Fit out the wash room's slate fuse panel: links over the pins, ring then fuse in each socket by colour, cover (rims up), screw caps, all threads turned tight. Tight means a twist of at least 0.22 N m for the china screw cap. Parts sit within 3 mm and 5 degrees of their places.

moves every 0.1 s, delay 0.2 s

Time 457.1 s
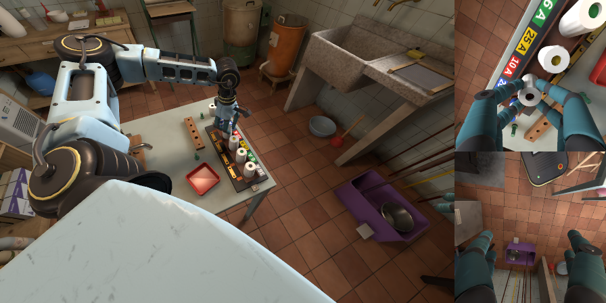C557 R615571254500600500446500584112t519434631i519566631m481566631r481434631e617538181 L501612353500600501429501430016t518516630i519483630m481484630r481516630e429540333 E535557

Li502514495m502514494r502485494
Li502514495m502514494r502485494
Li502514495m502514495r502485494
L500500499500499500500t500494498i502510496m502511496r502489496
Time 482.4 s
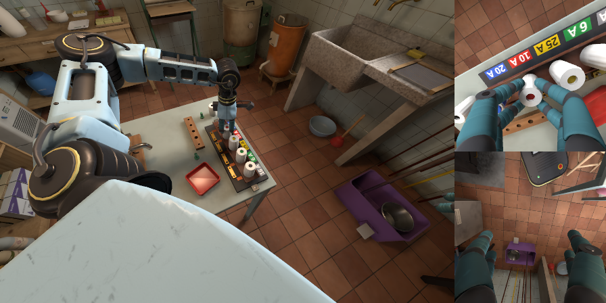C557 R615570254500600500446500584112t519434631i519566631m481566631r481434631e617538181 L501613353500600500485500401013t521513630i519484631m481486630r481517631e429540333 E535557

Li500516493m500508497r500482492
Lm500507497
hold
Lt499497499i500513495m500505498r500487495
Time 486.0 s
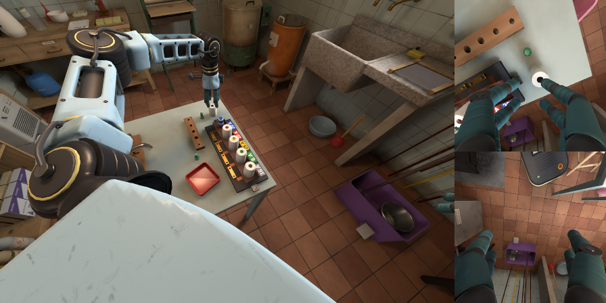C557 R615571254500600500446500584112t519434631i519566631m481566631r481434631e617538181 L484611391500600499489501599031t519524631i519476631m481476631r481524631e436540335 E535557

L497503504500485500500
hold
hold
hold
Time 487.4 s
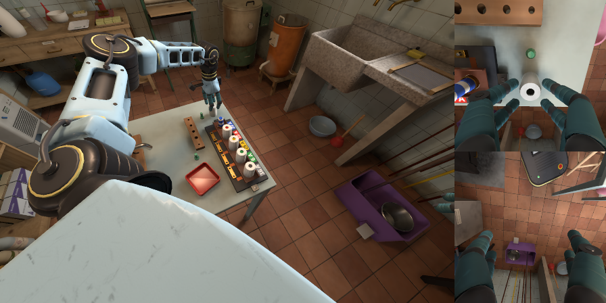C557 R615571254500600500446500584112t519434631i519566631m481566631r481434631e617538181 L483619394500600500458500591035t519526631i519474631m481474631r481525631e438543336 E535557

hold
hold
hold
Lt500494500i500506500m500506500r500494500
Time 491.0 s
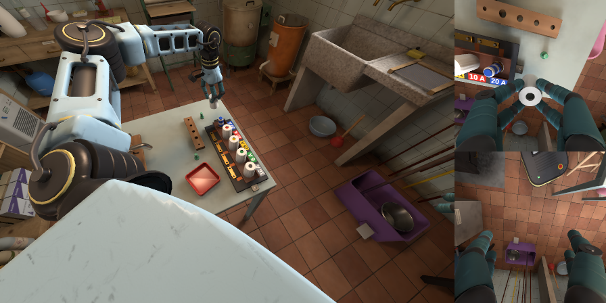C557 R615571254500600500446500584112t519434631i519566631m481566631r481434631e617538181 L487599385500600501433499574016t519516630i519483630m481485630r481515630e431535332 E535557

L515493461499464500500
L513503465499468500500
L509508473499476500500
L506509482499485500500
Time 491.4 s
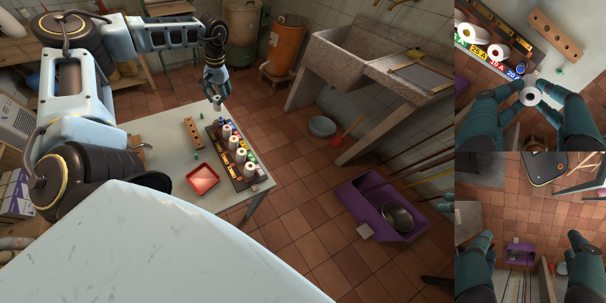C557 R615571254500600500446500584112t519434631i519566631m481566631r481434631e617538181 L492595372500600501408499540016t519516630i519483630m481485630r481515630e428532331 E535557

L502507491499492500500
Lt499493497i500513495m500511496r500489496
Lt499494498i500510496m500508497r500492497
L500499499500500499500
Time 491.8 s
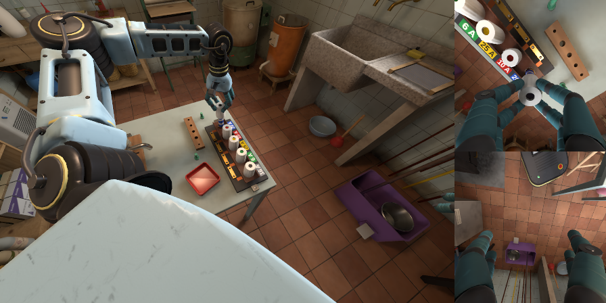C557 R615571254500600500446500584112t519434631i519566631m481566631r481434631e617538181 L494598368499600500403499526016t519516630i519483630m481485630r481515630e428533331 E535557

Lt500494498
hold
L499499499
hold
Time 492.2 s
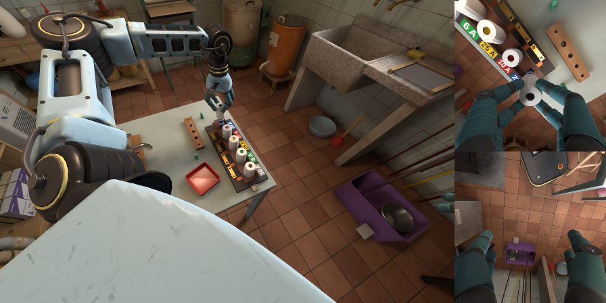C557 R615571254500600500446500584112t519434631i519566631m481566631r481434631e617538181 L494598368500600500403500526017t519516630i519483630m481484630r481516630e428533331 E535557

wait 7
L499503499
L499508499
L499516499
L499523499
L500526499
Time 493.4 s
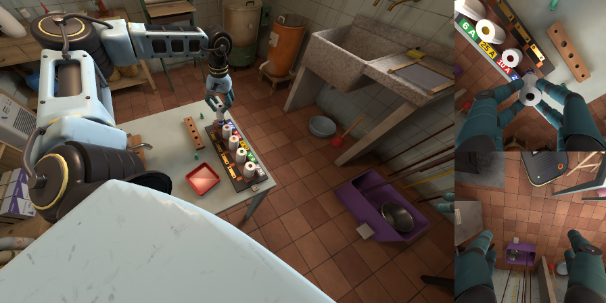C557 R615571254500600500446500584112t519434631i519566631m481566631r481434631e617538181 L494600368500600500403500526017t519516630i519483630m481484630r481516630e428534331 E535557

L499525499
L500519499t499492497i500513495m500511496r500489496
L499514499t499491497i500515495m500513496r500487496
L500508499t500492497i500513495m500511496r500489496
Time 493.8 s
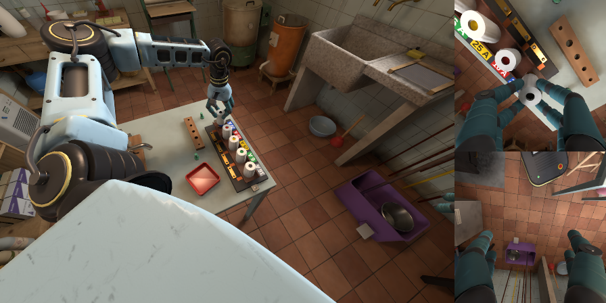C557 R615571254500600500446500584112t519434631i519566631m481566631r481434631e617538181 L494609368500600500403500526017t519516630i519483630m481484630r481516630e429536332 E535557

L499505499t500494498i500510496m500509497r500492497
hold
L499501499
hold
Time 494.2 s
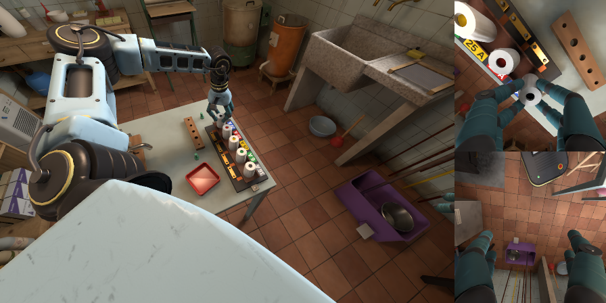C557 R615571254500600500446500584112t519434631i519566631m481566631r481434631e617538181 L494612368500600500403500526017t519516630i519483630m481484630r481516630e429537332 E535557

hold
hold
L500500499500506500500
L500500499500515500500
L500500499500534500500
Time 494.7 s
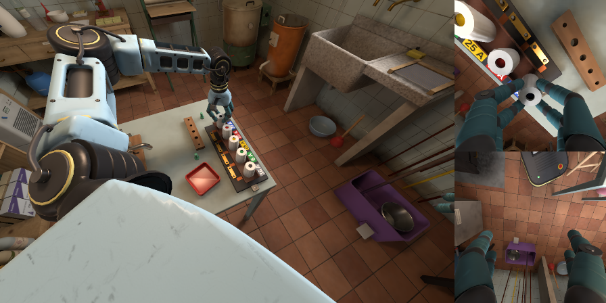C557 R615571254500600500446500584112t519434631i519566631m481566631r481434631e617538181 L494612368500600500404500528017t519516630i519483630m481484630r481516630e429537332 E535557

L500500499500553500500t499493498i500512496m500510497r500489497
L500500499500565500500t499492497i500514495m500512496r500488496
L499500499500570500500t499491497i500515494m500513495r500486495e502501501
L499500499500571500500
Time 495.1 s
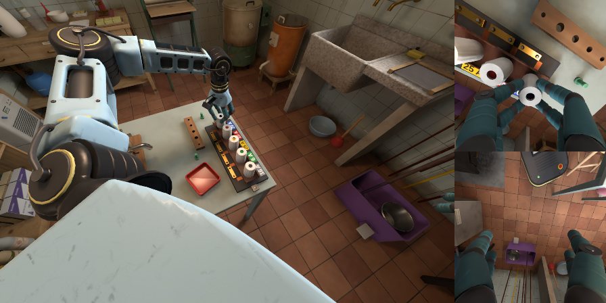C557 R615571254500600500446500584112t519434631i519566631m481566631r481434631e617538181 L494612368500600500440500580016t519516630i519484630m481485630r481516630e429538332 E535557

L500500499500572500500
L500500499500572500500
L500500499500572500500e500500500
L500500499500571500500
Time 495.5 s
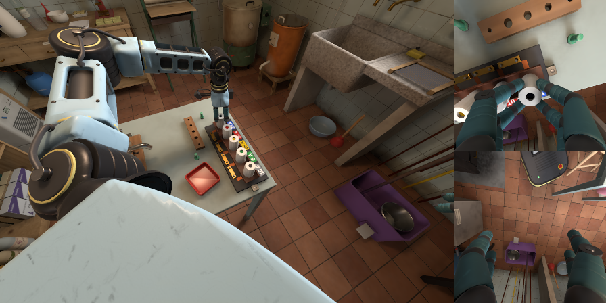C557 R615571254500600500446500584112t519434631i519566631m481566631r481434631e617538181 L494612368500600500512500599016t519516630i519484630m481485630r481515630e429539332 E535557

L500500499500571500500
L500500499500572500500
L500500499500572499500e500501500
L500500499500572499500
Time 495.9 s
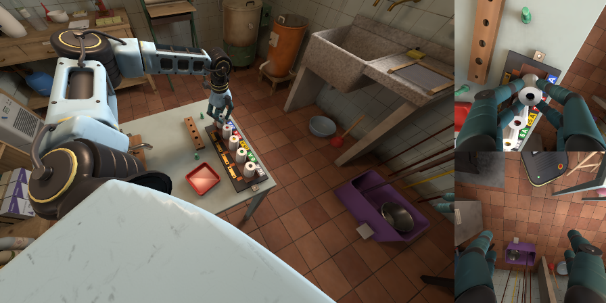C557 R615571254500600500446500584112t519434631i519566631m481566631r481434631e617538181 L494612368500600500584500554016t519516630i519483630m481485630r481515630e429539332 E535557

L500500499500571500500
L500500499500571500500
L500500499500572500500e502501501
L500500499500572500500
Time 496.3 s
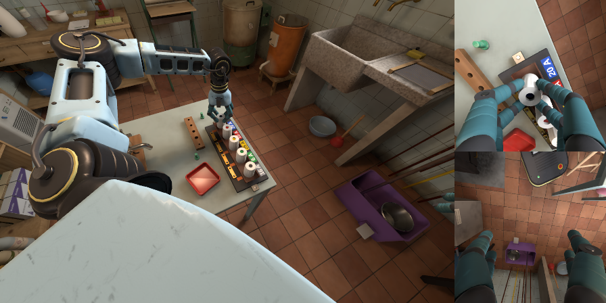C557 R615571254500600500446500584112t519434631i519566631m481566631r481434631e617538181 L494612367500600500592500461016t519516630i519483630m481485630r481515630e428540332 E535557

L500500499500572500500
L500500499500571500500
L500499499499571500500e503498501
L500499499499572500500
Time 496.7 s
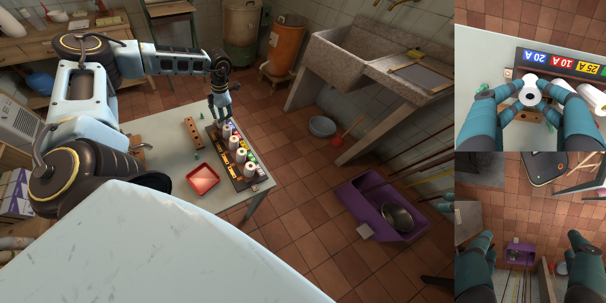C557 R615571254500600500446500584112t519434631i519566631m481566631r481434631e617538181 L494612368500600500539500408016t519516630i519483630m481485630r481515630e428540332 E535557

L500499499500572500500
L500500499500572499500
L500500499500568500500
L500499499500547500500
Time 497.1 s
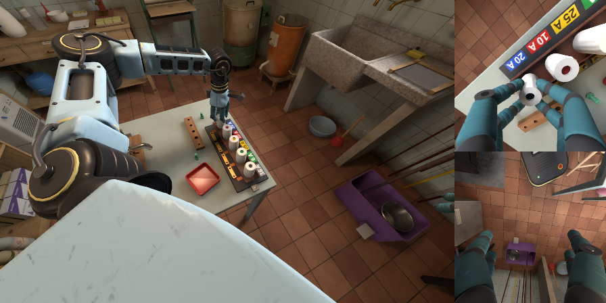C557 R615571254500600500446500584112t519434631i519566631m481566631r481434631e617538181 L494612368500600500454500411016t519516630i519484630m481485630r481515630e428540332 E535557

L500499499500524500500
hold
hold
Lt500493498i500512496m500511496r500489496
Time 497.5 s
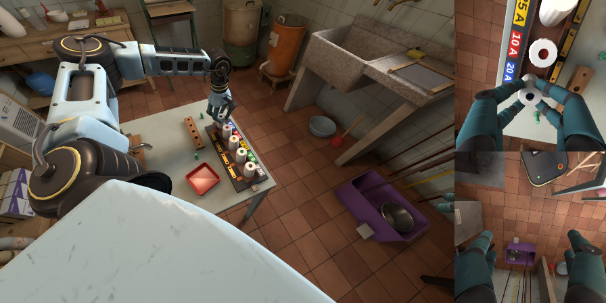C557 R615571254500600500446500584112t519434631i519566631m481566631r481434631e617538181 L494612368500600500422500437016t519516630i519484630m481485630r481515630e428541332 E535557

L500500499500499500500t500494498i500510497m500509497r500491497
L500500499500495500500t500498499i500503499m500503499r500497499
L500500498500488500500t500501500i500499500m500499500r500501500
L500500499500469500500t500503500i500497500m500497500r500503500e503497501
L500500499500450500500t500504500i500495500m500496500r500505500
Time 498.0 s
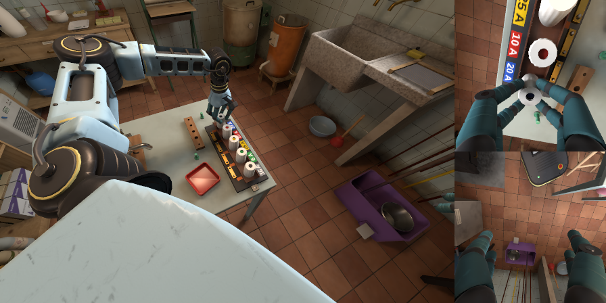C557 R615571254500600500446500584112t519434631i519566631m481566631r481434631e617538181 L494612368500600500426500433018t519517630i519482630m481483631r481516631e428541332 E535557

L500500499500437500500i500496500r500504500
L500499499500432500500m500498500r500503500
L499499499500431500500i500500499e501497500
L499499499500430500500t500501500i500499500m500498500r500502500
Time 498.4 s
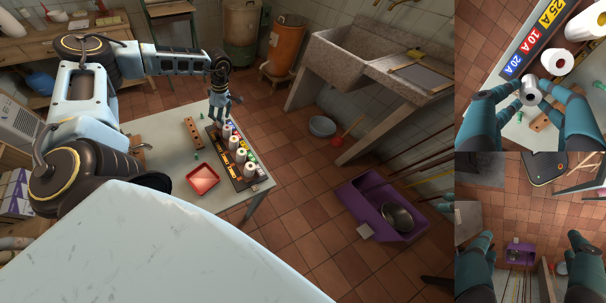C557 R615571254500600500446500584112t519434631i519566631m481566631r481434631e617538181 L494612368500600500484500401026t519521630i519478631m481480631r481521631e428541332 E535557

L499499499501431500500m500498500
L499499499501431500500t500502500m500498500r500502500
L499500499500431500500m500498500
L499500499500431500500e503497501
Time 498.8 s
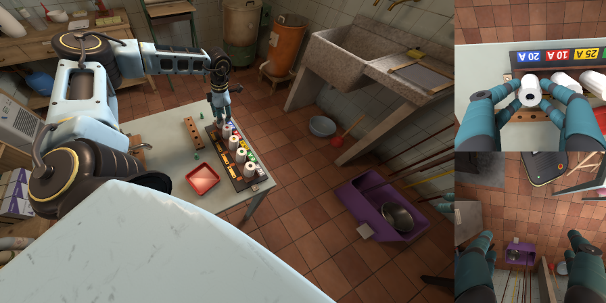C557 R615571254500600500446500584112t519434631i519566631m481566631r481434631e617538181 L494612368500600500555500416028t519522631i519478630m481478631r481522631e428540332 E535557

L499500499500431500500
L500499499500431500500
L499499499500430500500i500499500
L499499499500430501500
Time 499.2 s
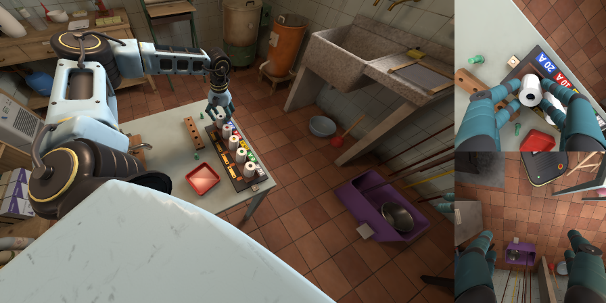C557 R615571254500600500446500584112t519434631i519566631m481566631r481434631e617538181 L494612368501600500599499485029t519523631i519478630m481477631r481523631e428539332 E535557

L499499499500431501500e503497501
L500500499500431500500
L500500499501431500500
L499500499501431500500
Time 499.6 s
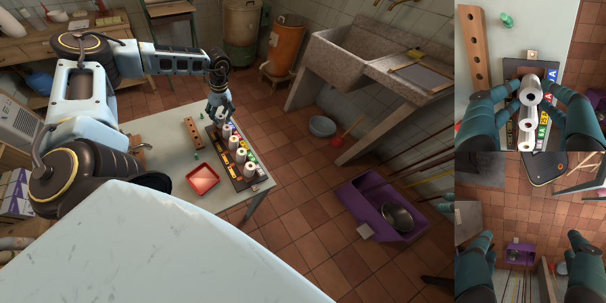C557 R615571254500600500446500584112t519434631i519566631m481566631r481434631e617538181 L494612368500600500576500565030t519523631i519477630m481477631r481523631e428539332 E535557

L499499499500431500500e503497501
L499499500500431500500
L500499500500431500500
L500499499500431500500
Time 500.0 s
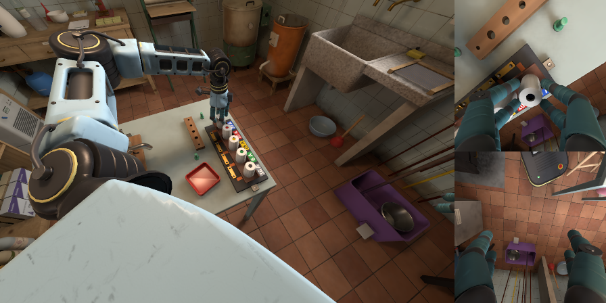C557 R615571254500600500446500584112t519434631i519566631m481566631r481434631e617538181 L494613367500600500503500600030t519523631i519477630m481477631r481523631e428538332 E535557

L500499499500431500500e504496501
L499500499500434500500
L499499500500454500500
L499500499500476500500
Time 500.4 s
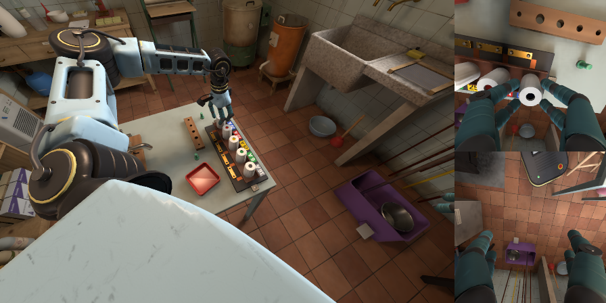C557 R615571254500600500446500584112t519434631i519566631m481566631r481434631e617539181 L494612368500600500427500569030t519523631i519477630m481477631r481523631e429538332 E535557

hold
hold
hold
Lt500495500i500505500m500505500r500496500
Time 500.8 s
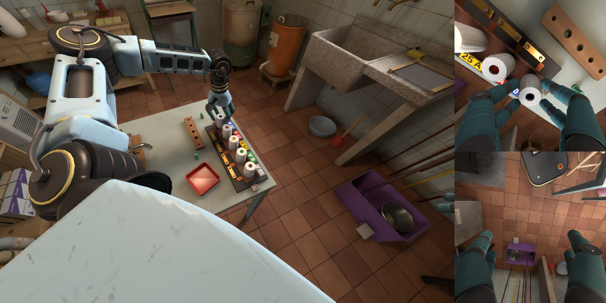C557 R615571254500600500446500584112t519434631i519566631m481566631r481434631e617538181 L494612368500600500410500543030t519523631i519477630m481477631r481523631e429537332 E535557

L499499499500502500500t500491500i500509500m500509500
L499499499500512500500t500496500i500506500m500504500r500496500
L500499499500525500500t500496500i500500501r500496500
L499500499500542500500t499502500i500498500m500499500r500496500
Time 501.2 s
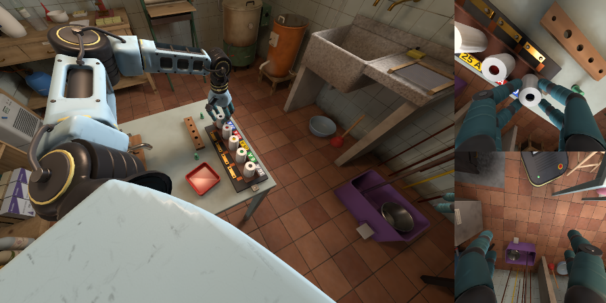C557 R615571254500600500446500584112t519434631i519566631m481566631r481434631e617538181 L494612368500600500414500550020t519518631i519481631m481481631r481520631e429537332 E535557

L499500499500556500500t499499499i500503499m500503499r500498499
L499500499499564500500t500495498i500509497m500510497r500493497
L500499499499567500500t500491497i500515495m500515495r500487495e502501501
L500499499500568500500t500490497i500516494m500516494r500484494
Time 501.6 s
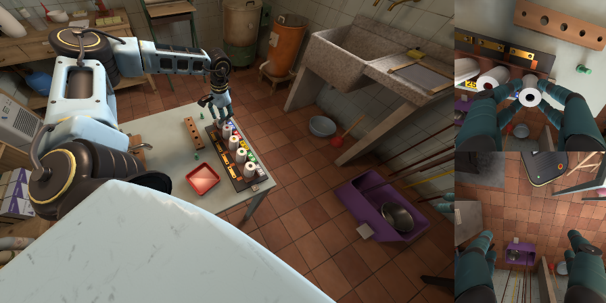C557 R615571254500600500446500584112t519434631i519566631m481566631r481434631e617538181 L494613367500600500454500589018t519517630i519482631m481482631r481518631e429539332 E535557

L499499499500568499500
L499499499500568499500e500501500
L500499499500568500500
L500499499500569500500
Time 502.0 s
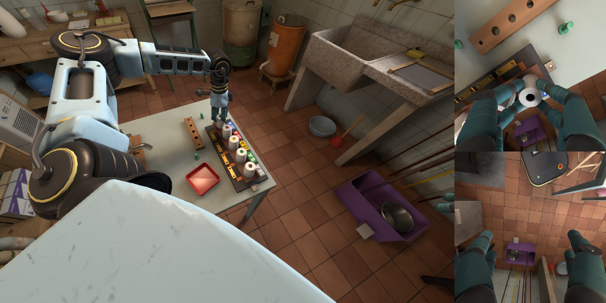C557 R615571254500600500446500584112t519434631i519566631m481566631r481434631e617538181 L494613367500600500544500590015t519515630i519484630m481484630r481517630e428539332 E535557

L500499499500569500500e503498501
L499499499500568499500
L499499499500568499500
L499499499500568500500
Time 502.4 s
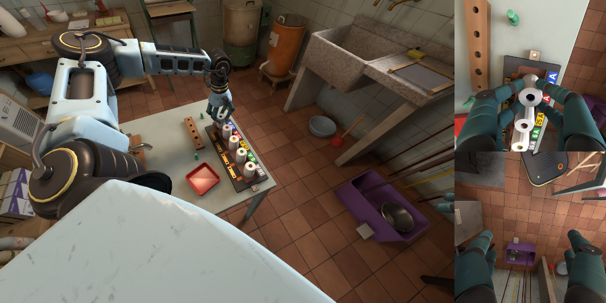C557 R615571254500600500446500584112t519434631i519566631m481566631r481434631e617538181 L494613367500600500593500538015t519515630i519484630m481484630r481517630e429539332 E535557

L500499499500568500500
L500499499500568500500
L499499499500568499500e500501500
L499499499500569499500
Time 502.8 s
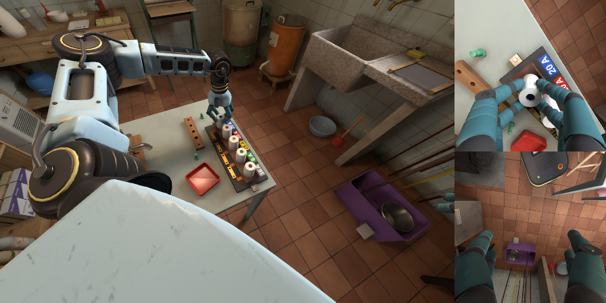C557 R615571254500600500446500584112t519434631i519566631m481566631r481434631e617538181 L494613368500600500590500457015t519515630i519484630m481484630r481517630e428540332 E535557

L499499499500569500500
L499499499500568500500e502500501
L499499499500568500500
L499499499500568500500
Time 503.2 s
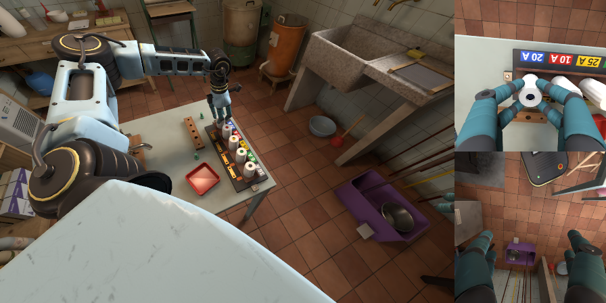C557 R615571254500600500446500584112t519434631i519566631m481566631r481434631e617538181 L494613368500600500529500404015t519515630i519484630m481484630r481517630e428540332 E535557

L499499499500568500500
L499499499500568500500e503498501
L499499499500565500500
L499499499500545500500
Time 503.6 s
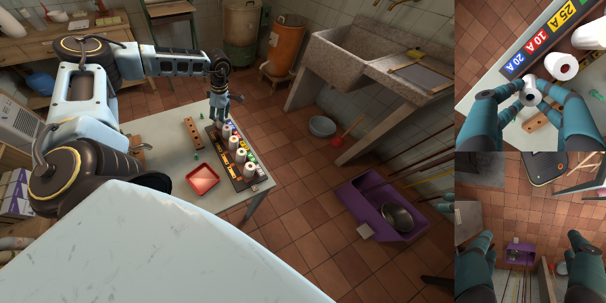C557 R615571254500600500446500584112t519434631i519566631m481566631r481434631e617538181 L494613367500600500449500414015t519515630i519484630m481484630r481517630e428541332 E535557

L499499499500523500500
Lt499494498i500512496m500512496r500489496
Lt499495499i501509497m501509497r501491498
hold
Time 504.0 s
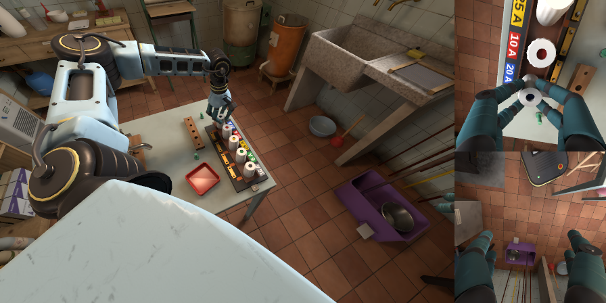C557 R615571254500600500446500584112t519434631i519566631m481566631r481434631e617538181 L494613367500600500419500441016t519516630i519484630m481484631r481517630e428540332 E535557

Lt500495498r501491497
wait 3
L498499500
hold
hold
L499499500500496500500t500496499i500508497m500508497r500493497
L499499500500488500500t500499499i500503499m500503499r500498499
L499499499500468500500t500501500i500499500m500499500r500501500
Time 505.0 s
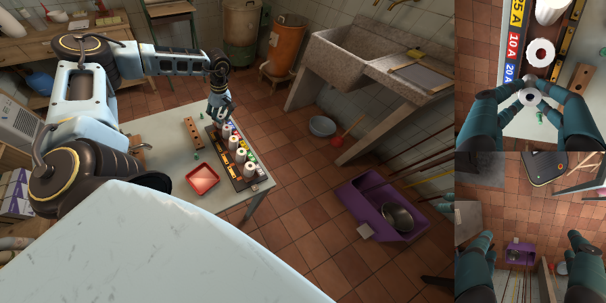C557 R615571254500600500446500584112t519434631i519566631m481566631r481434631e617538181 L494613368500600500420500440016t519516630i519484631m481484631r481517631e428540332 E535557

L499499499500449500500t500503500i500497500m500497500r500503500
L498499499500436500500t500504500i500495500m500495500r500504500
L499499500500432500500r500504500
L499499500500430500500i500497500m500498500e503497501
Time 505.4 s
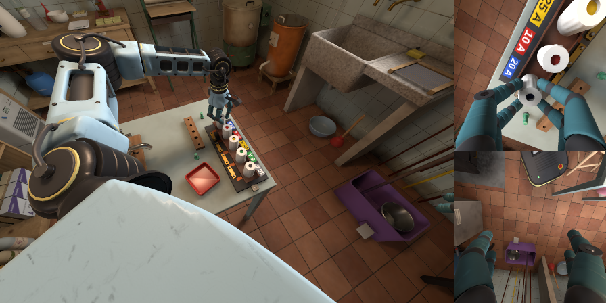C557 R615571254500600500446500584112t519434631i519566631m481566631r481434631e617538181 L494613368500600500460500408022t519519630i519481631m481480631r481520631e428541332 E535557

L499500499500430500500
L499500499500430500500t500501500i500499500m500499500
L500500499500430500500
L500499499500430500500i500499500r500501500e503497501
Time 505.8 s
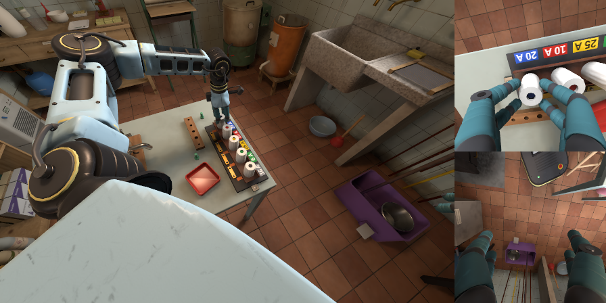C557 R615571254500600500446500584112t519434631i519566631m481566631r481434631e617538181 L494613368500600500543500410027t519521630i519478631m481478631r481522631e428540332 E535557

L500499499501430500500t500501501m500499500
L499499499501431501500
L499499499500431501500t500501500
L499499499500430500500t499501500
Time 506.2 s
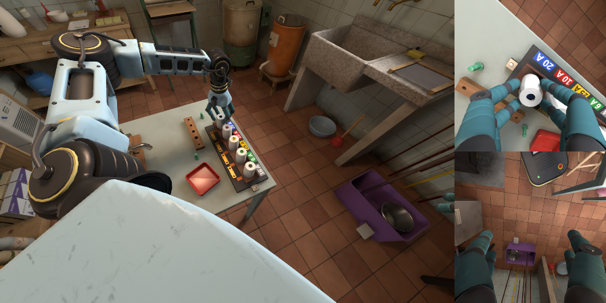C557 R615571254500600500446500584112t519434631i519566631m481566631r481434631e617538181 L494613368500600500599500483029t519523631i519477631m481477631r481523631e428539332 E535557

L499500499500430500500e501497500
L499500499500430500500
L500499499500430500500
L500499499501430500500
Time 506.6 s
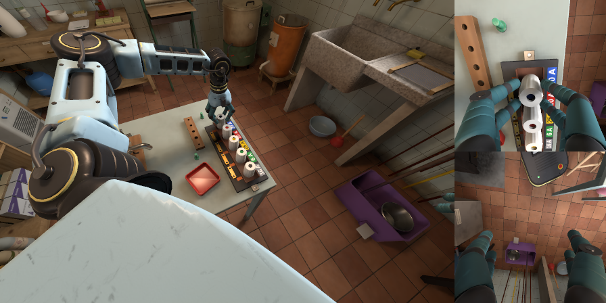C557 R615571254500600500446500584112t519434631i519566631m481566631r481434631e617538181 L494613368500600500584500555030t518523631i519477631m481477631r481523631e428539332 E535557

L500499499500430501500
L499500499500430500500e503497501
L499500499500430500500
L499499499500431500500
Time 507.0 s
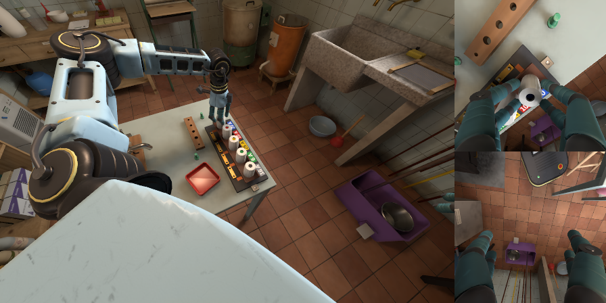C557 R615571254500600500446500584112t519434631i519566631m481566631r481434631e617538181 L494613368500600500514500599030t518523631i519477631m481477631r481523631e428539332 E535557

L499499499500431500500
L500499500500430500500
L500500500500434500500e504496501
L499500499500454500500
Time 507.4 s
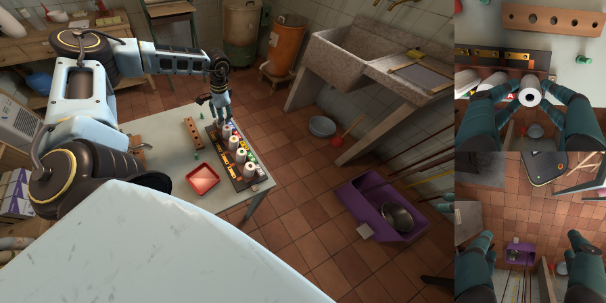C557 R615571254500600500446500584112t519434631i519566631m481566631r481434631e617538181 L494613368500600500435500576030t518523631i519477631m481477631r481523631e428539332 E535557

L499499499500476500500
hold
hold
hold
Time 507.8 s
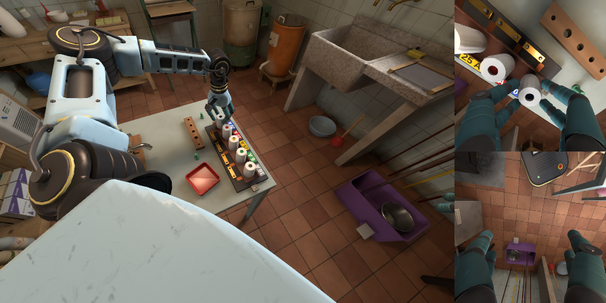C557 R615571254500600500446500584112t519434631i519566631m481566631r481434631e617538181 L494613368500600500410500543030t518523631i519477631m481477631r481523631e429537332 E535557

Lt500495500i500504500m500505500r500495500
L500500499500502500500r500491500
L500500499500512500500t500495500i500504500m500505500r500496500
L500499499500525500500t500495500i500504500m500505500r500496500
L499499499500542500500t500495500i500504500m500500501r500501500
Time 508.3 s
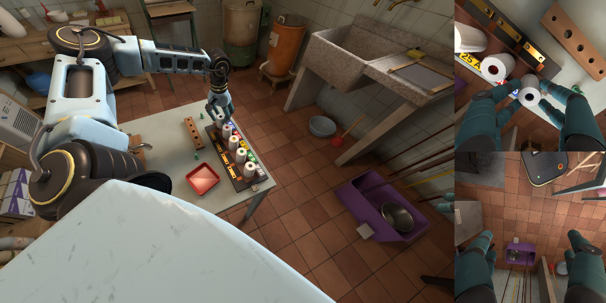C557 R615571254500600500446500584112t519434631i519566631m481566631r481434631e617538181 L494613368500600500411500545023t518519631i519480631m481480631r481518631e429537332 E535557

L499499499500556500500t501500500i500501500m500501500r500499500
L499500499500564500500t500497498i500506498m500507497r500493498
L499500499500567500500t500493497i500512496m500514495r500487496e500500500
L499500499500568500500t500490496i500516494m500517493r500484494
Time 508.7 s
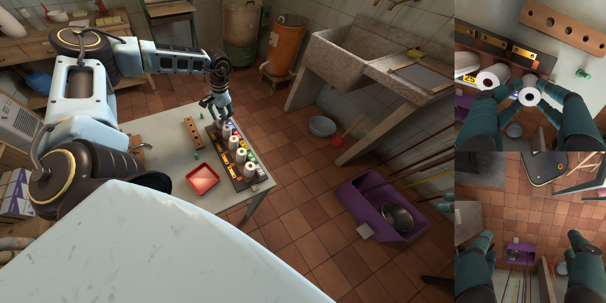C557 R615571254500600500446500584112t519434631i519566631m481566631r481434631e617538181 L494613368500600500445500584020t519517631i519481631m481482631r481518631e429538332 E535557

L499499499500568500500
L499499499500568500500
L499499499500568499500
L499499500500568499500e500501500
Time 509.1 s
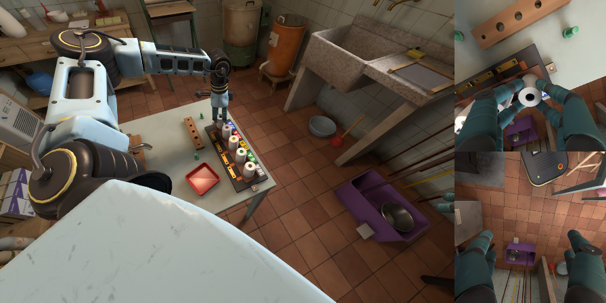C557 R615571254500600500446500584112t519434631i519566631m481566631r481434631e617538181 L494613368500600500524500597016t519515630i519483631m481484631r481516631e428539332 E535557

L499499500500568499500
L499499500500568500500
L499499500500568500500e503498501
L499499500500568500500
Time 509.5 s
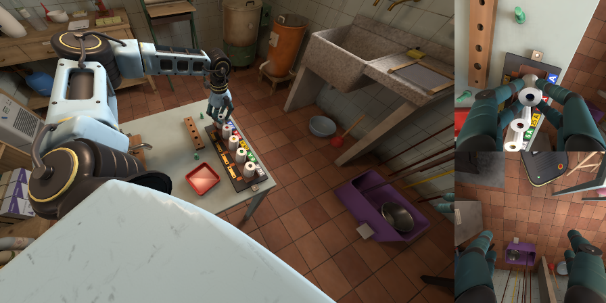C557 R615571254500600500446500584112t519434631i519566631m481566631r481434631e617538181 L494613368500600500588500548015t519515630i519483630m481484630r481516631e428540332 E535557

L499499499500568499500
L499499499500569499500
L499499500500569500500
L499499500500568500500e502501501
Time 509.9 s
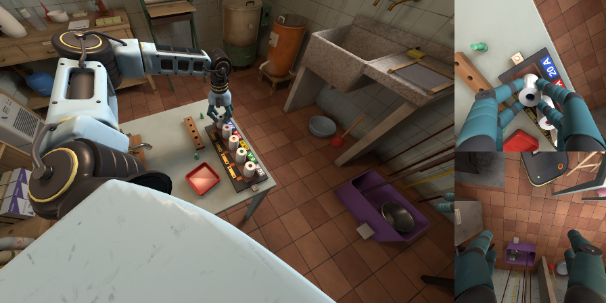C557 R615571254500600500446500584112t519434631i519566631m481566631r481434631e617538181 L494613368500600500595500467015t519515630i519484630m481484630r481516631e428540332 E535557

L499499499500568500500
L499499499500568499500
L499499499500568499500e500500500
L499499499500568500500
